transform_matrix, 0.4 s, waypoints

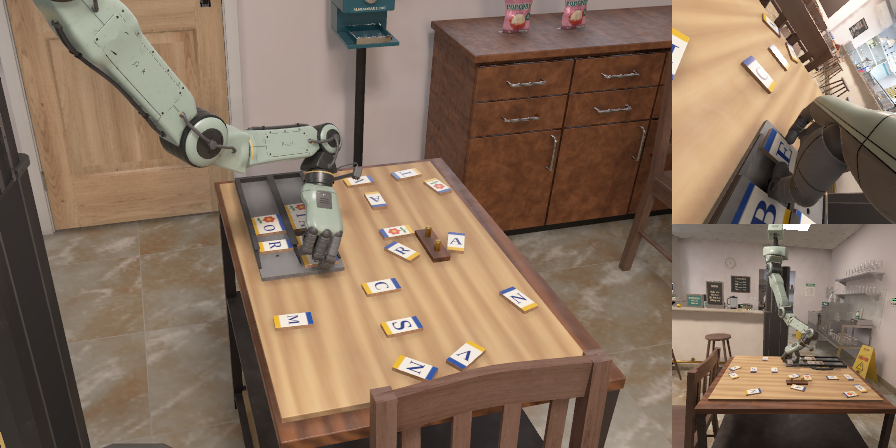R 458 234 26, -24 -10 -97, 23 -97 4, 18, tips 21 30 129, 23 82 131, 8 53 79, -14 50 70. Base. Camera 470 -1107 944, 2 85 -52, 100 -1 1
matrix: 0.942 0.234 -0.243 0.458 0.216 -0.972 -0.097 0.234 -0.258 0.039 -0.965 0.026; gripper: 0.018; thumb: 0.021 0.030 0.129; index: 0.023 0.082 0.131; middle: 0.008 0.053 0.079; ring: -0.014 0.050 0.070
base: 0.000 0.000 0.000

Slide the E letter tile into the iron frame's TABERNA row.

matrix: 0.939 0.242 -0.244 0.447 0.226 -0.970 -0.092 0.282 -0.259 0.031 -0.965 0.023; gripper: 0.003; thumb: 0.021 0.032 0.128; index: 0.024 0.077 0.129; middle: 0.008 0.053 0.078; ring: -0.014 0.051 0.069
